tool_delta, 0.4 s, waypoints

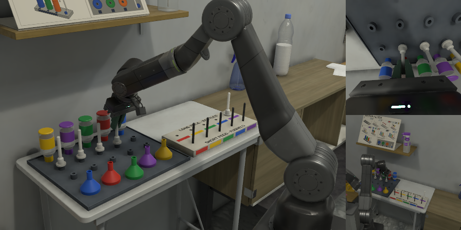R -179 550 1204, -30 91 30, -71 0 -71, 9. Base. Camera 641, 1 39 92, 100 -2 0

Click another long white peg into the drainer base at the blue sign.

R493498485500500500491 B500500500
